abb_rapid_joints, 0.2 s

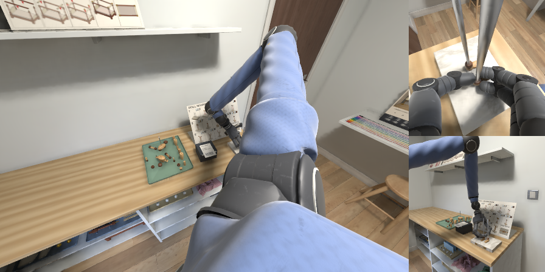R joints -32 113 -16 107 -76 0 -7, 280 -835 46, -55 -31 -77, -48 88 -1, 3, tips 0 -14 159, 15 8 158, -15 15 160. Torso joints 720. Base. Head -56 40. Camera 101 -80 725, 43 -63 -65, -83 -56 0
MoveAbsJ [-32.1,112.7,-16.1,107.4,-76.4,0.0,-6.9], vmax, fine, tool0;
g_MoveTo 3.2;
Set_thumb [0.0,-14.2,158.8];
Set_index [15.2,7.8,158.3];
Set_middle [-15.2,15.1,160.3];
Set_torso [720.2];
Set_base [0.0,0.0,0.0];
Set_head [-56.2,39.8];

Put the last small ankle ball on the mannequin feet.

MoveAbsJ [-31.5,113.0,-17.0,107.6,-75.6,0.1,-7.0], vmax, fine, tool0;
g_MoveTo 5.8;
Set_thumb [0.0,-16.2,158.8];
Set_index [15.2,9.9,158.4];
Set_middle [-15.2,15.7,160.5];
Set_torso [719.1];
Set_base [0.1,0.0,0.0];
Set_head [-56.1,39.8];
